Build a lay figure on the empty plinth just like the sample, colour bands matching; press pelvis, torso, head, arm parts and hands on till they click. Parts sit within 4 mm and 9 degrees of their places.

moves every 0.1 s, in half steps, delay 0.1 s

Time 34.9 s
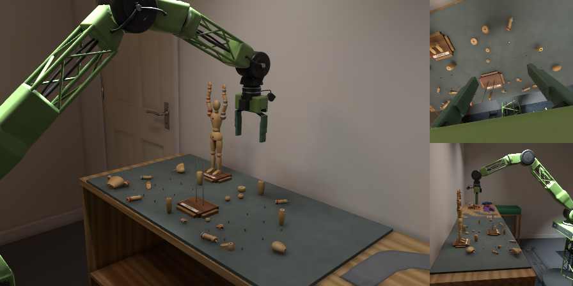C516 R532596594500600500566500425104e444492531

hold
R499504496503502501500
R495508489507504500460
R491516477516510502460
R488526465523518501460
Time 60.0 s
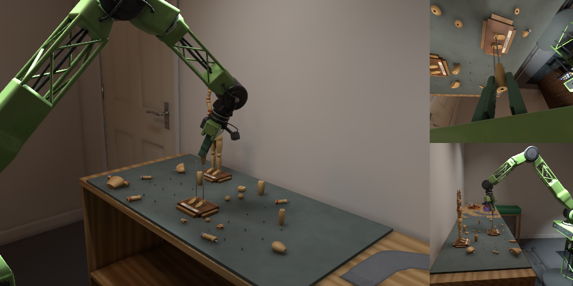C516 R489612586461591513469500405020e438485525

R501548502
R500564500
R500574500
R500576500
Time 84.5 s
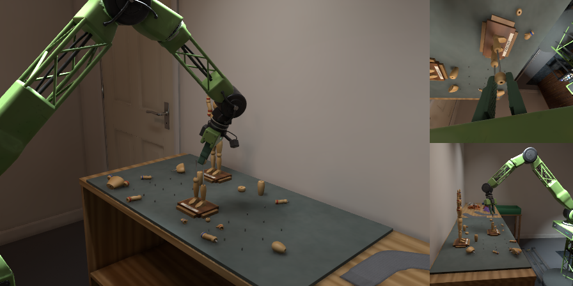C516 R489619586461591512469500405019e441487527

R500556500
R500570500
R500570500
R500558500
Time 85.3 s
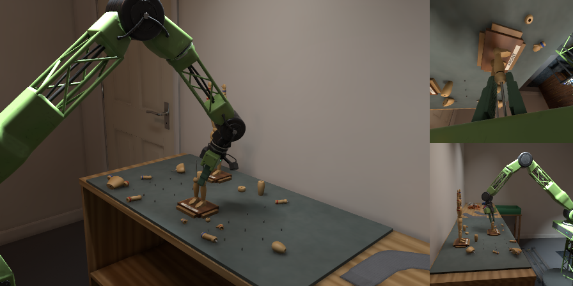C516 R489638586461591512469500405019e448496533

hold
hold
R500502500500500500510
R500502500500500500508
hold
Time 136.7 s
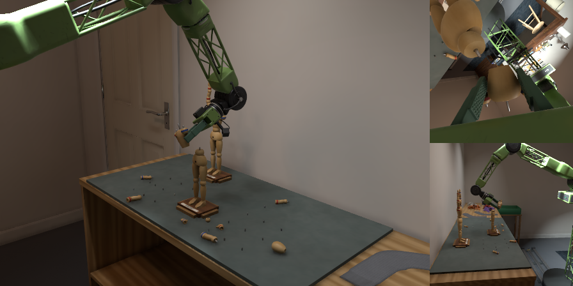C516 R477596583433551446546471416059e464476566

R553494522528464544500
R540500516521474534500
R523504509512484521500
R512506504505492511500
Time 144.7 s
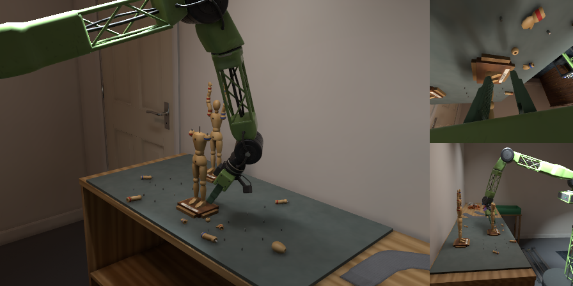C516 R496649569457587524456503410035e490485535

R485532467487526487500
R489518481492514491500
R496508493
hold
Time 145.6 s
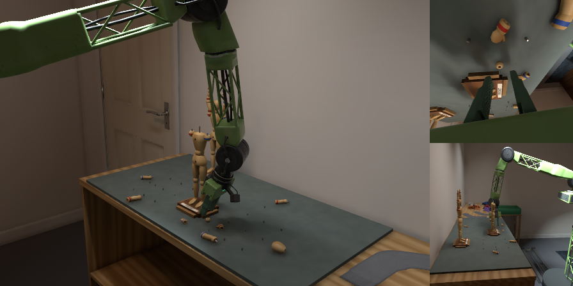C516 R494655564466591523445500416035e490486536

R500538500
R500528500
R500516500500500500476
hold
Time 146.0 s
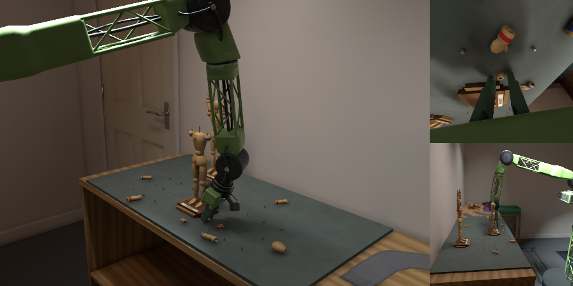C516 R494662564466591523445500416021e491492537

hold
hold
hold
R499492498
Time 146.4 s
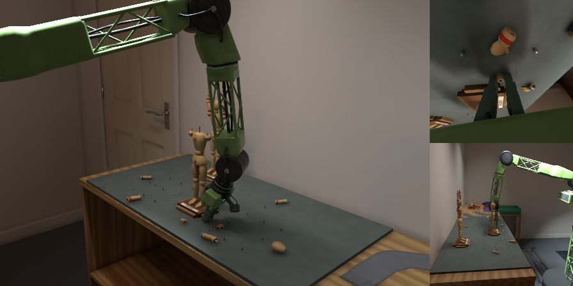C516 R494662564466591523445500417015e491492537

R496484498
R486468493499500503500
R474454486498500504500
R463432484498500504500
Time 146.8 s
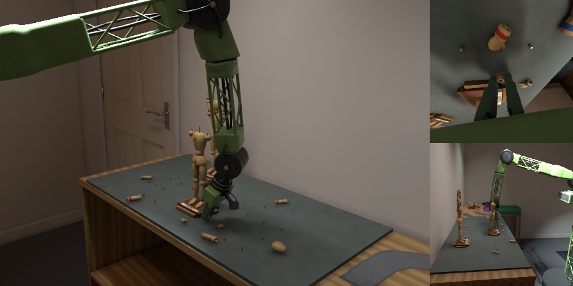C516 R492657563465591522445500417015e490485536

R454412485498498504500
R452398497498498504500
R456388506498502504500
R465382519497506502500
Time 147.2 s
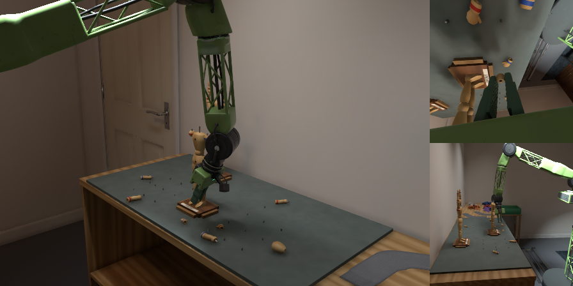C516 R482638561464591521445498416015e481464535

R475380527498510501500
R483382538498512501500
R492384544498514501500
R499386552500514500500
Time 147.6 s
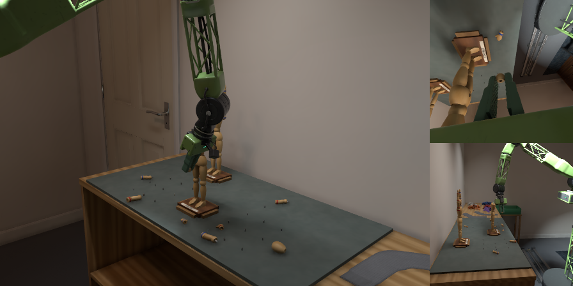C516 R477612568465591523439496421015e467442534

R508392558502514499500
R521406566503514498500
R531422571503514498500
R534446564503512498500
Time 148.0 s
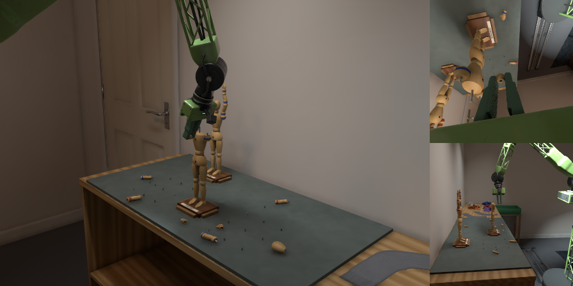C516 R480590581469591527431498428015e456428534

R532468551503510498500
R524490532
R515502519502504499500
R506504508
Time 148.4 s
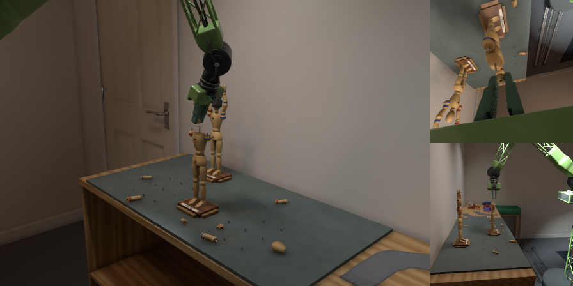C516 R486584590472591530426499432015e455428536

hold
hold
hold
R500502500
R500506500
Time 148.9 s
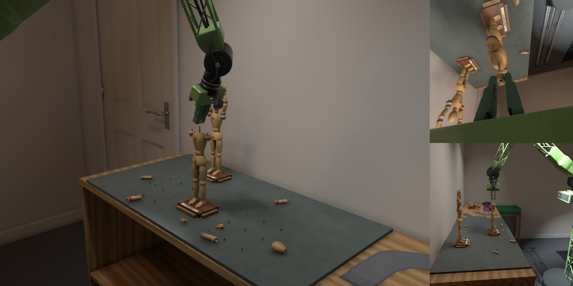C516 R486584591472591530426500433015e455428536

R502510499
R502510499
R500510500
R498510501
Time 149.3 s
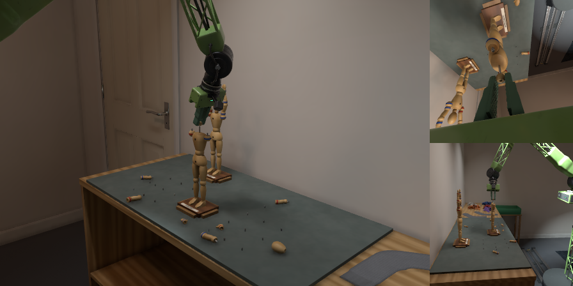C516 R486586591472591530426500433015e456430536

R500510500
R500510500
R500512500
R500512500
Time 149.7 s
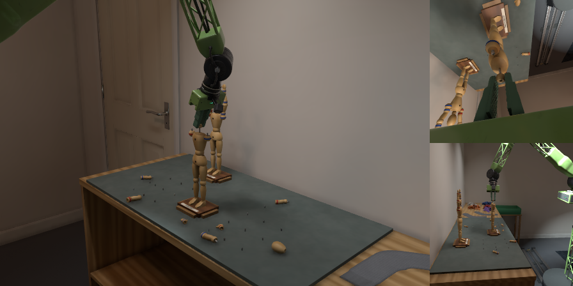C516 R486588591473591531426500433015e457431537

R500512500
R499510498
R500510500
R500510500
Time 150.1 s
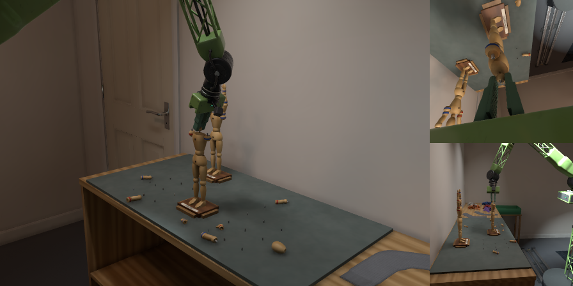C516 R486591591472591530426500433015e458433538

R500508500
hold
hold
R500500500499500498510
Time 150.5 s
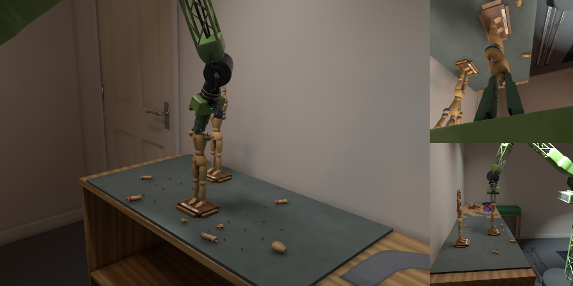C516 R486592591472591531426500433015e458434538

R500500500499500498508
hold
hold
hold
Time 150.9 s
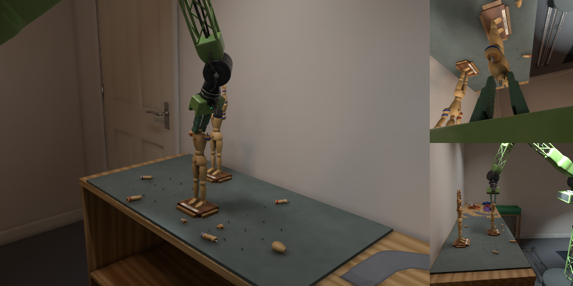C516 R486592591473592530426500433023e458433538

R502494499
R504486495500498500500
R512476485499488496500
R521470474498478489500
R533476456496460483500
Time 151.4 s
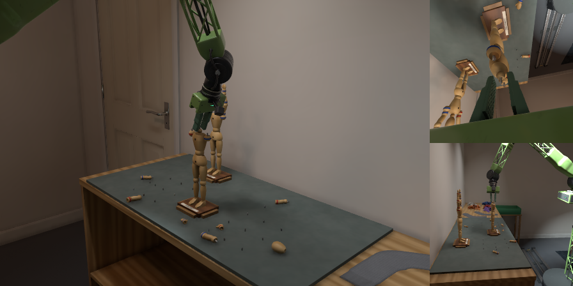C516 R488588589474592528430502429023e457430536

R545488438493442478500
R558508422486428476500
R566528412482420474500
R569544410480414477500
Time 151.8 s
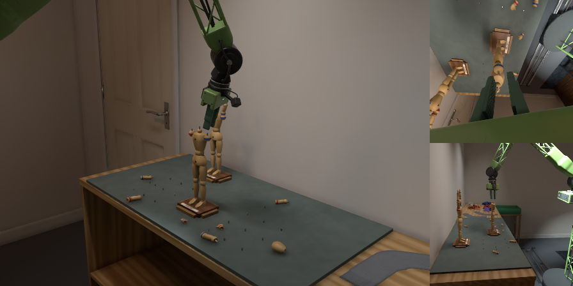C516 R499588574480597511469504405023e459430532

R569552410478412481527
R569558412475412485500
R566558416474412491500
R565560417474410494500
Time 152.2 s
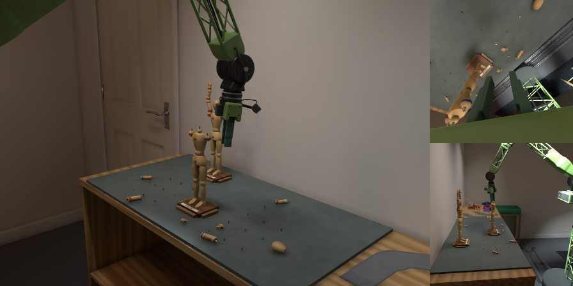C516 R513599555493599487533490406044e467439532

R566562419473410496500
R565566422473412499500
R565566425472412502500
R563568428471412507500
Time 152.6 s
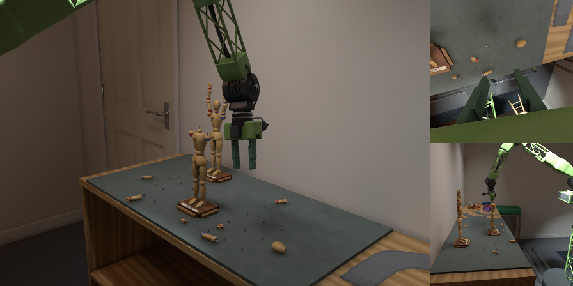C516 R527612538509595469583475450050e476451531

R559570431472412509500
R559576433471412510500
R557578437472412512500
R552582445473414514500
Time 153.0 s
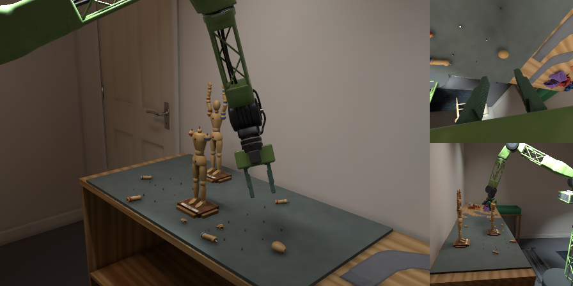C516 R540627523526589461596479516050e486466527

R543584454474420515500
R531578464478432515500
R521568478485446510500
R511546488490466507500
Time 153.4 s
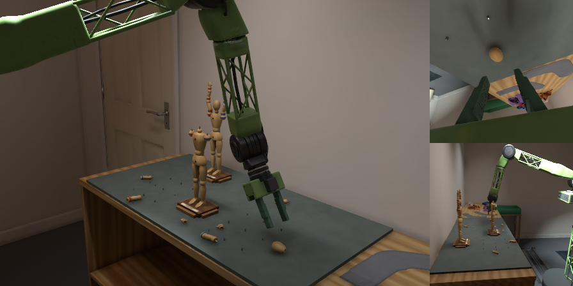C516 R549644514537586464575496567050e495481523

R504528495495484503500
R502512499497494499500
hold
hold
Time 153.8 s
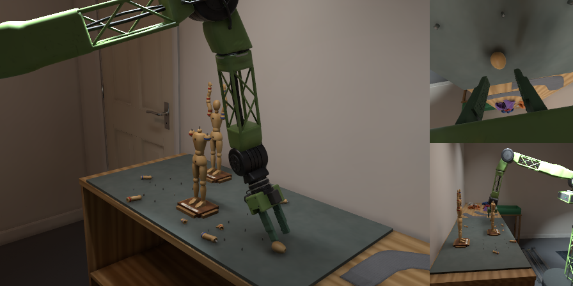C516 R550649513539585465566501575050e496484523

hold
R498514501
R498530501500498500489
R499546503
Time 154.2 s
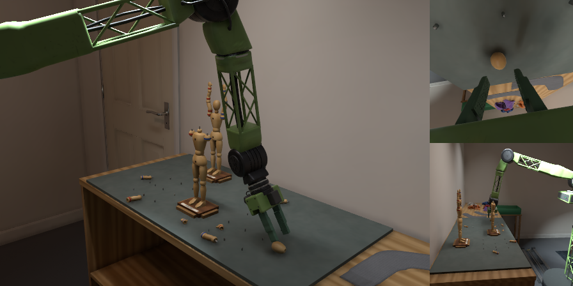C516 R550651513539585465566500575050e497487523

R501548502500498500500
R498538501500498500500
R500522500502498499460
hold
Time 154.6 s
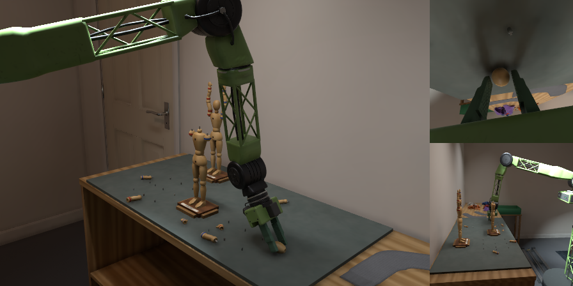C516 R550660514540585466565501576037e498494524

R500502500
hold
R500500500
R500494500
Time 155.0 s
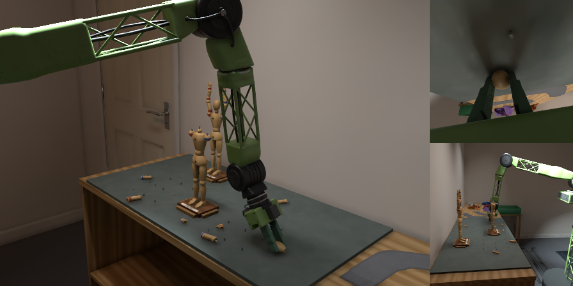C516 R550660514540585466565500576028e498494524

R498482501501500502500
R494462509507502503500
R490442517515504504500
R478422532526508506500
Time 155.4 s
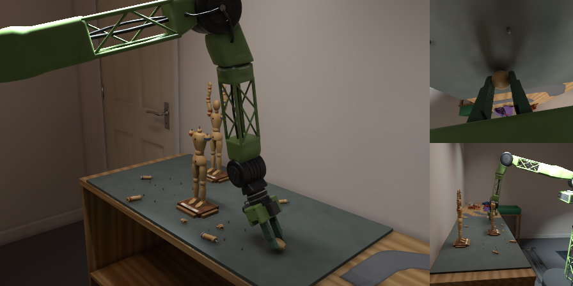C516 R549655515539587469565498576028e497486522

R468410546534510511500
R454402560541510514500
R446402570545510516500
R441404577544510518500
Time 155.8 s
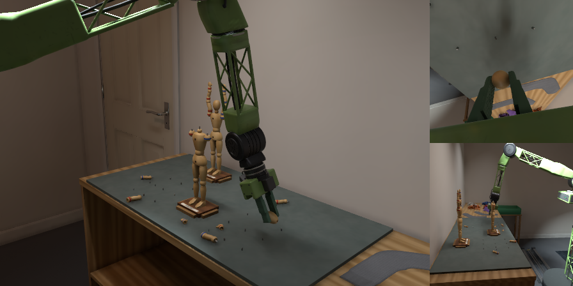C516 R541635526531595490571484568028e489462518

R437408582543510521500
R435410585543508521500
R430412586543508524500
R429412587542506527500
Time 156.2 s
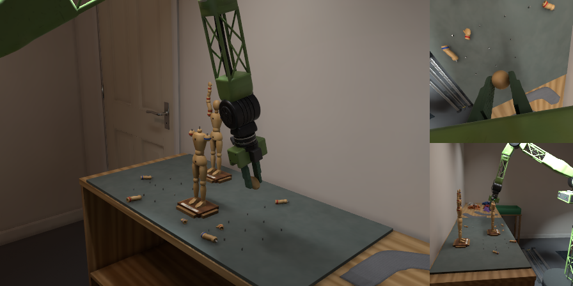C516 R528615543518597518579475556028e479444515

R429412587541504528500
R429412587539504529500
R427414588537502530500
R425418592537500533500
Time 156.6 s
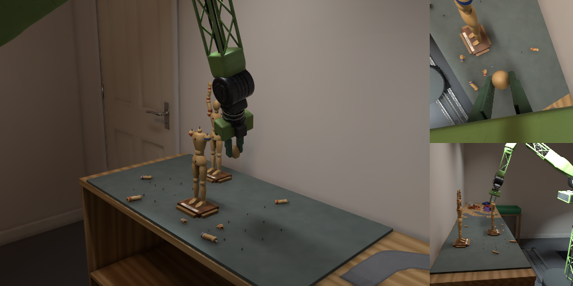C516 R513596562500590544586477546028e471432515

R423420593535498534500
R422432592532494536500
R426448587527492537500
R437472572524494535500
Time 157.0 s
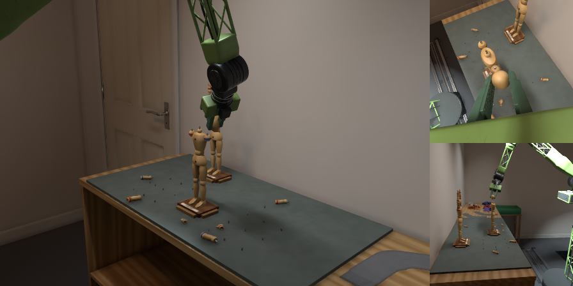C516 R496580581479574563589488544028e466429520

R451490555517496529500
R471504532511496519500
R487512516507498510500
R495508506
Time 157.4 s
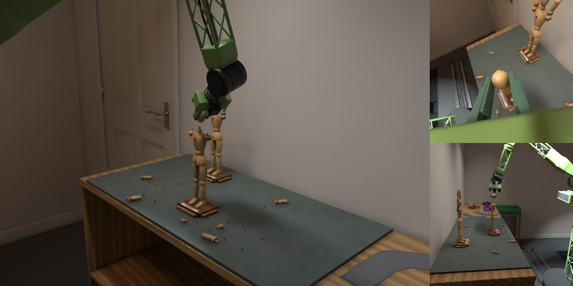C516 R487579591464562570589499546028e468435524

hold
hold
hold
R502502499
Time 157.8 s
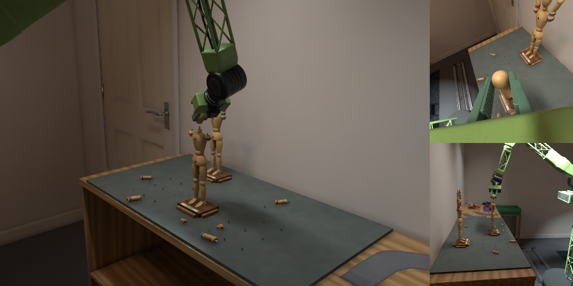C516 R487579592464561570589500546028e468435524

R500506500
R500510500
R500512500
R500510500
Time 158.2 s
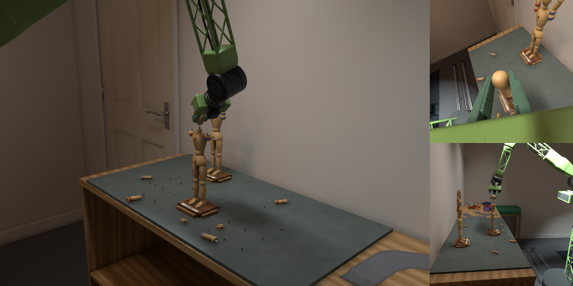C516 R487581592464561570589500546028e469436525

R500510500
R500512500
R500512500
R500510500
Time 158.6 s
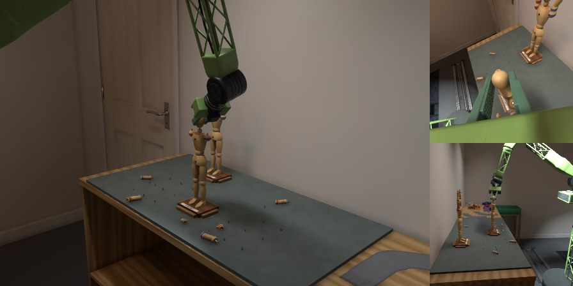C516 R487584592464561570589500546028e470438525

R500510500
R500512500498500501500
R501512502
R500500500500500500500
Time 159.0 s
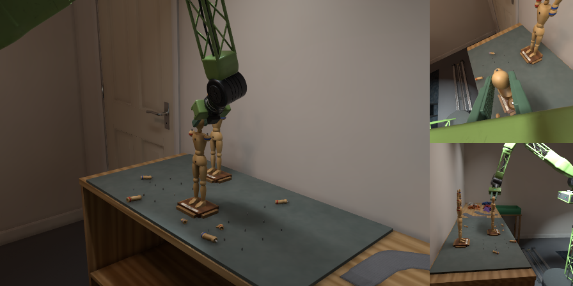C516 R487584592464561570589500546028e471439526

hold
hold
hold
hold
hold
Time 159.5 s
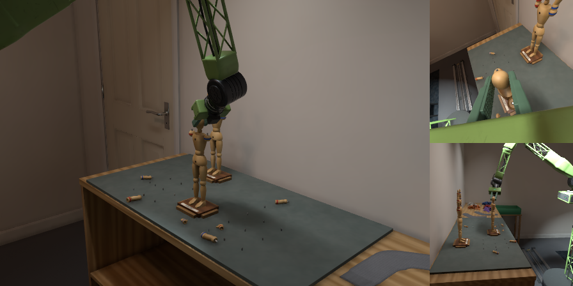C516 R487584592464561571589500546028e471439525

R500500500498500501500
R500500500498500501511
hold
hold
hold
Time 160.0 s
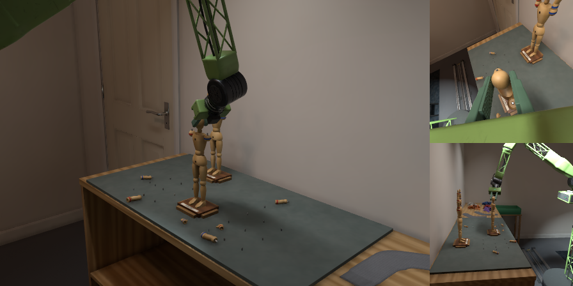C516 R487584592464561570589500546039e471439526

hold
R502496496
R505492489
R509488477499498498500
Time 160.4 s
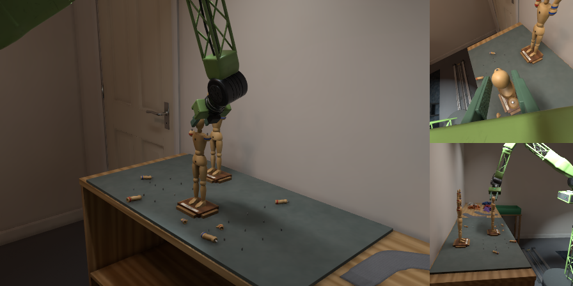C516 R487583591464561570589501546039e471438525

R512488465499498498496
R516504448498496497500
R516526434495492496500
R512556424492486496500
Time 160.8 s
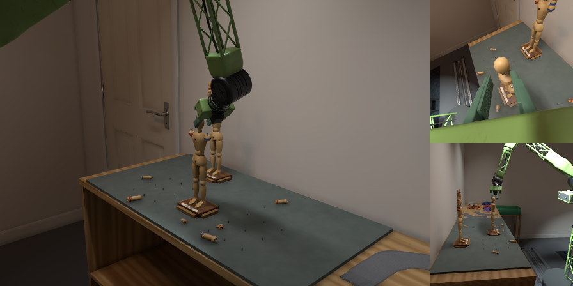C516 R490585580463564567587499549035e474438518

R510580418489482495500
R509596417489482495500
R508604419489480495500
R505606422491478494500
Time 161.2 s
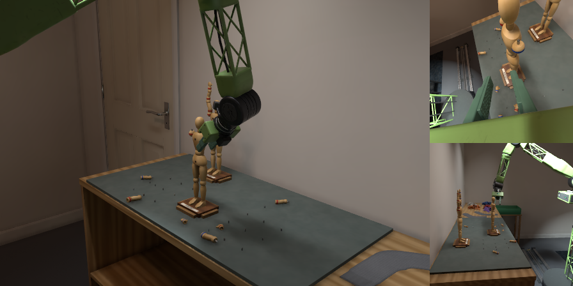C516 R492604562456569557580500560035e485451512

R505608422492478496500
R506608423492478496500
R507608425494478495500
R506610431494476495500
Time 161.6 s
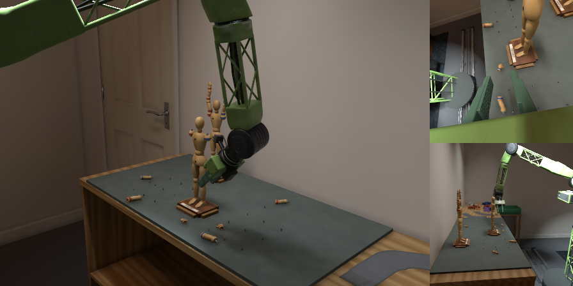C516 R493628546450573546568501573035e496469507

R505608436496478493500
R503596452497480495500
R501576463497484495500
R503552479498490497500
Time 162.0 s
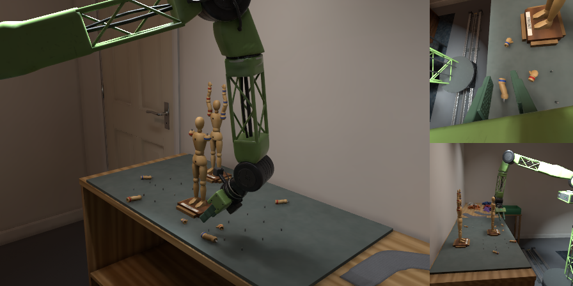C516 R494648535446576537557500582035e504487504

R500530490499494498500
R501512497
hold
R500500500
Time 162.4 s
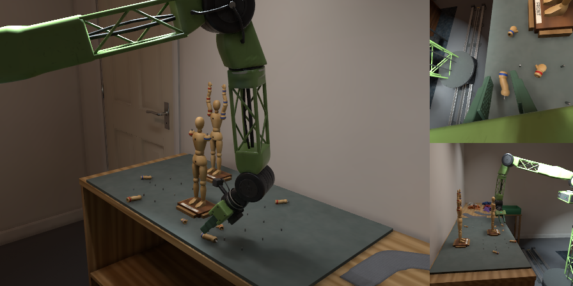C516 R494652533446577535555500584035e505491504

hold
R500502500
R498510501
R498522501500500500489
R498534501
R498538501
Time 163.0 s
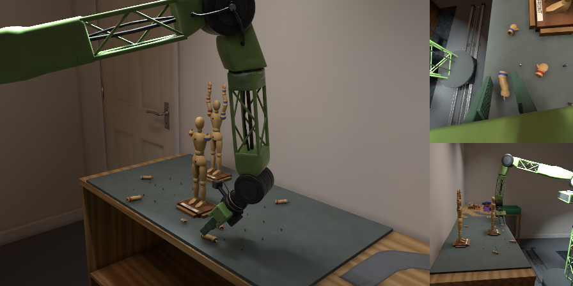C516 R494655533446577535555500584027e506495504

R497530499
R500516500
R502506499
hold
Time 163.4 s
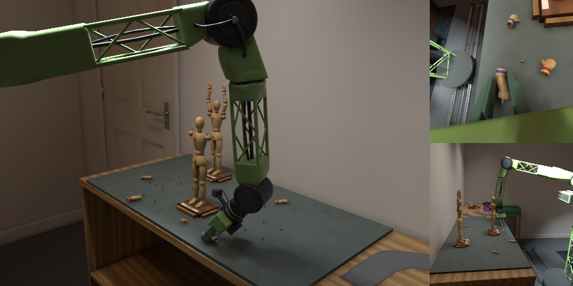C516 R494661534446576535555500584024e507499505

R500500500500498500475
hold
hold
hold
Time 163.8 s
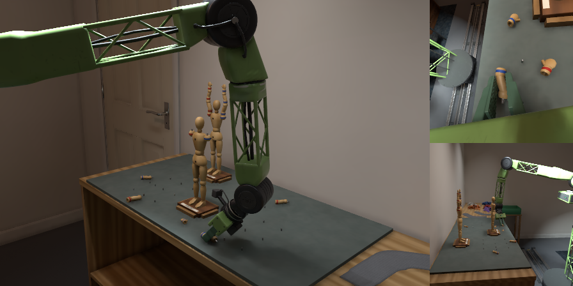C516 R494661533446576535554500584017e507499505

hold
hold
R500492500
R501482502499502498500
R504464507496510491500
